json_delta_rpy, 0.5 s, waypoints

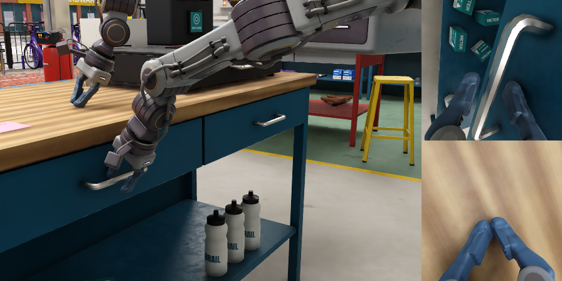R 385 -406 896, 44 -23 -87, 19 -92 35, 0. L 373 -200 767, 20 -49 -85, 33 -78 53, 28. Base. Camera 687 620 1065, -52 -81 -25, -84 54 0

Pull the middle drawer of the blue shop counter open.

{"right": {"position": {"x": 0.0, "y": 0.0, "z": -4.0}, "rotation": {"roll": 0.0, "pitch": 0.1, "yaw": 0.0}}, "left": {"position": {"x": 0.0, "y": 0.6, "z": -0.2}, "grip": 0.00}, "base": {"forward": 0.0, "left": -0.2, "turn_left": 0.0}}
